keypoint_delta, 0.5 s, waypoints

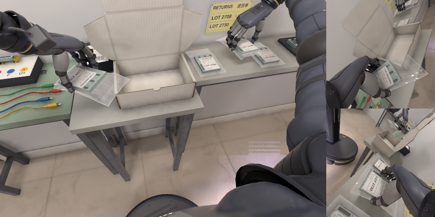R 310 350 573, 0 100 0, -94 0 -34, 75, tips 16 2 125, 21 92 125, 4 93 125, -13 90 121, -27 88 109. L -212 288 320, 0 100 0, -40 0 -92, 74, tips 16 -1 125, 20 -90 125, 4 -91 125, -12 -88 122, -28 -87 109. Base. Head -24 53. Camera 424, 0 80 60, 100 0 0

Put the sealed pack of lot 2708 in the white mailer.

R501499500486499495513499505t501534497i500482500m500490500r500495500 L600500550534500506466500494t501464497i500519499m500511499r500502500l500499500 B500500500
